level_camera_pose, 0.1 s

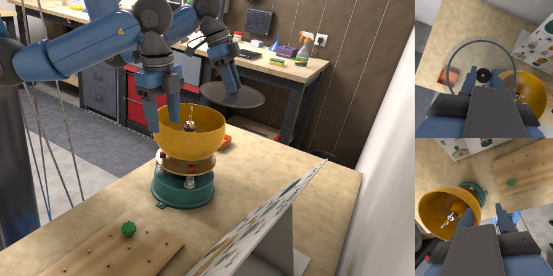R -59 307 636, 16 99 0, -65 10 -75, 52. L 110 276 851, 45 88 -17, -36 0 -93, 33. Camera 572, 6 47 88, 99 -12 0
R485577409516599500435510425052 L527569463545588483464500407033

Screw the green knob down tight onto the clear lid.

R482581402516599499469504405052 L517564452543587477454499411000
